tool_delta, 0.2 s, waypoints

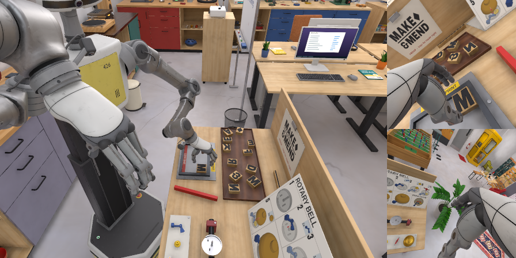R -128 293 273, 0 100 0, 84 0 -54, 104, tips 9 -10 133, 25 112 135, 7 113 135, -11 113 131. L 51 854 801, -1 100 0, -100 -1 7, 69, tips 11 -7 134, 26 -92 136, 7 -92 135, -11 -45 66. Base. Camera 1776, 0 62 78, 100 0 0

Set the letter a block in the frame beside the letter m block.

R501500500500500500500 L463482487500500514504t499501500i500497500m500497500r500501505 B500500500
